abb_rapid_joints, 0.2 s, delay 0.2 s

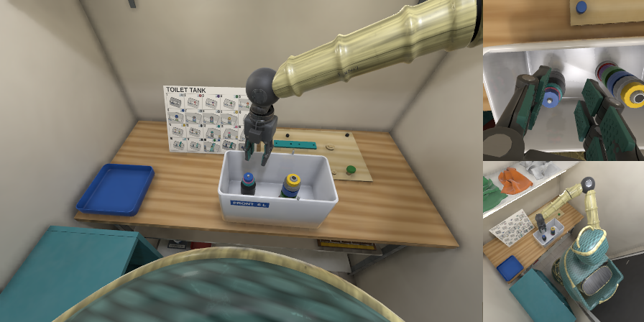R joints 126 16 59 118 116 60 94, 560 83 233, 0 0 -100, -16 -99 0, 42. Torso joints 677. Base. Camera 125 20 703, 63 17 -75, 26 -97 0
MoveAbsJ [126.4,16.2,59.4,117.9,115.8,59.6,94.3], vmax, fine, tool0;
g_MoveTo 42.3;
Set_torso [677.2];
Set_base [0.0,0.0,0.0];

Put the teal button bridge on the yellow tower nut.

MoveAbsJ [125.6,17.9,54.9,109.4,118.3,61.1,99.4], vmax, fine, tool0;
g_MoveTo 58.5;
